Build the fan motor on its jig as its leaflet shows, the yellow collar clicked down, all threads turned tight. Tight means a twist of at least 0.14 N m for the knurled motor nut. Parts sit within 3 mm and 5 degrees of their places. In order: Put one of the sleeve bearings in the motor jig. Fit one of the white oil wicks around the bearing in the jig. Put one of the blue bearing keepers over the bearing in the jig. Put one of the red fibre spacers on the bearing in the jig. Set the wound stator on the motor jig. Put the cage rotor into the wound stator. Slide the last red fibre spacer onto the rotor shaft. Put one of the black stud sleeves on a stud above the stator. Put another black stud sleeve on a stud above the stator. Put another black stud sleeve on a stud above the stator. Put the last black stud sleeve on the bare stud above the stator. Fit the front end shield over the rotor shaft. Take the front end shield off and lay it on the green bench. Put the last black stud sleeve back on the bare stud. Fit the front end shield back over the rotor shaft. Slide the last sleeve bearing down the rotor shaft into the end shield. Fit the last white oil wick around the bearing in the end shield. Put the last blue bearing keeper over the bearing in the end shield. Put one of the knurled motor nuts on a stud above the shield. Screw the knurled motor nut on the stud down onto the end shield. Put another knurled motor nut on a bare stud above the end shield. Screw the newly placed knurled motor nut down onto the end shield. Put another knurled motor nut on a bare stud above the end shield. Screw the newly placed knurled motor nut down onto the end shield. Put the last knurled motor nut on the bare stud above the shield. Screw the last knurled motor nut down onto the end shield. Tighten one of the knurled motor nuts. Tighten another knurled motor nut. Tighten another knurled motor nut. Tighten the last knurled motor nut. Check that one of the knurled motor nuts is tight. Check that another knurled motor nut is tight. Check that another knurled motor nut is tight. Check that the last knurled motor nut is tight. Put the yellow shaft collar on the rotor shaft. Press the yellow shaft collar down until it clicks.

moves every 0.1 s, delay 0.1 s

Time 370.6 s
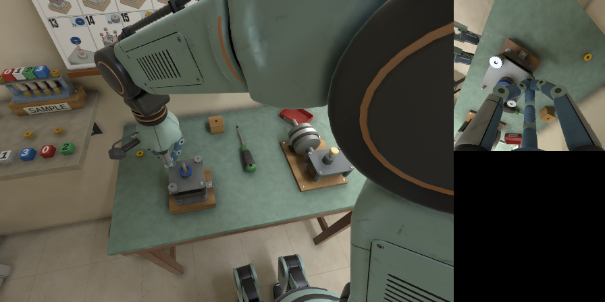C554 R469607323500600500451500587000t500494647i507505647m494505647e534514273

R500500500500441500500
R500500500500441500500m505497497
R500500500499441500500
R500500500499441500500
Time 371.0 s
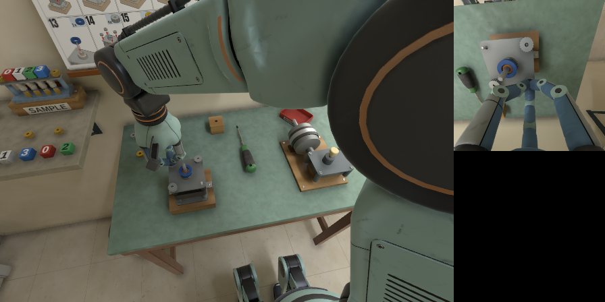C554 R469607323500600500402500518000t500494647i507505647m494505647e534514273

R499500500500440500500
R500500500500441500500
R500500500500442500500
R500500500500441500500
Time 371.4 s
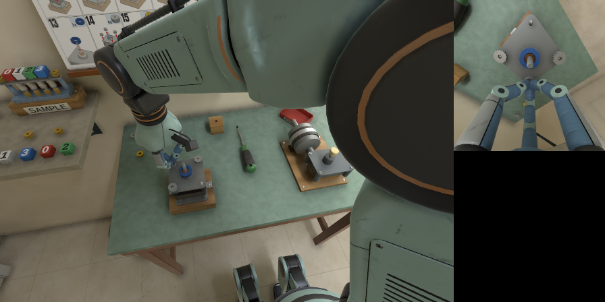C554 R469607323500600500424500435000t500494647i507505647m494505647e534514273

R500500500500441500500
R500500500500441500500
R500500500500445500500m504497497
R500500500500466500500
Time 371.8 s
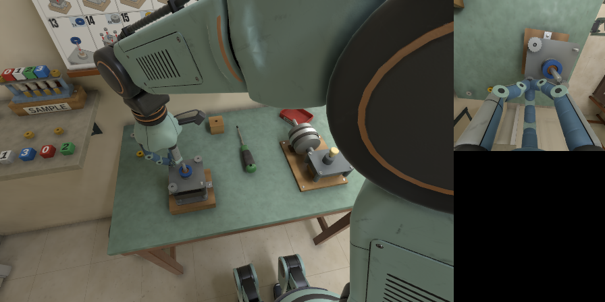C554 R469607323500600500501500400000t500494647i507505647m494505647e534514273

R500500500500487500500
Rt500504498
hold
R500501500500497500500
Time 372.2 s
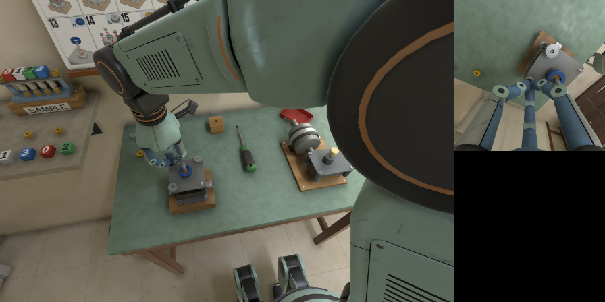C554 R469607323500600500521500402000t500494647i507505647m493505647e534514273

R500502500500476500500i496497498
R500504500499462500500
R500506500500492500500t500503498
R500508500500534500500t500505497i494496496m506496496
